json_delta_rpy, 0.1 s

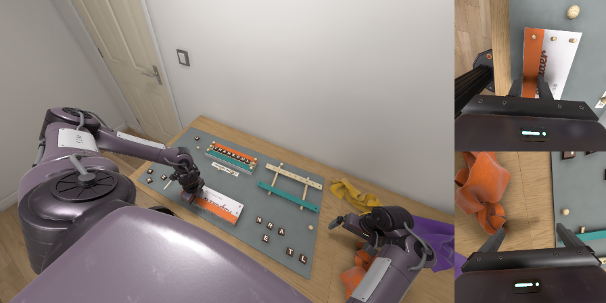R 491 -266 903, 0 0 -100, 0 100 0, 110. L 292 337 856, 0 0 -100, 99 10 0, 30. Base. Head 34 50. Camera 119 44 1575, 53 35 -77, 55 -83 0

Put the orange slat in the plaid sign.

{"left": {"position": {"x": 0.1, "y": -0.1, "z": -0.9}, "grip": 0.00}}
